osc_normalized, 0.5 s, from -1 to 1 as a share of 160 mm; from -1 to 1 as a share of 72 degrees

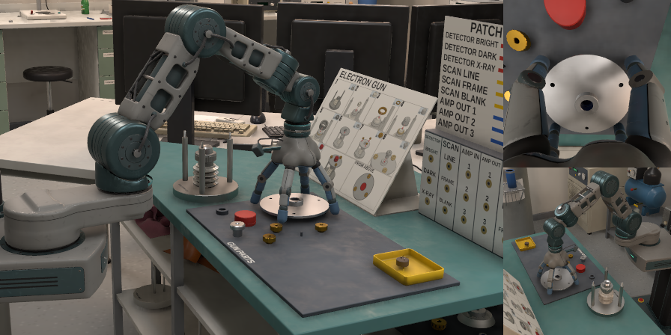R 594 216 29, 0 0 -100, 47 88 0, 160, tips 0 -94 157, 93 0 157, 0 93 157, -94 0 157. Base. Camera 217 -1446 625, 16 94 -29, 99 -16 2

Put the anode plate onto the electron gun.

[0.000, 0.000, -0.018, 0.000, 0.000, 0.000, -0.80, 0.000, 0.076, 0.000, -0.078, 0.000, 0.001, 0.000, -0.074, -0.002, 0.078, 0.000, 0.001, 0.000, 0.000, 0.000]
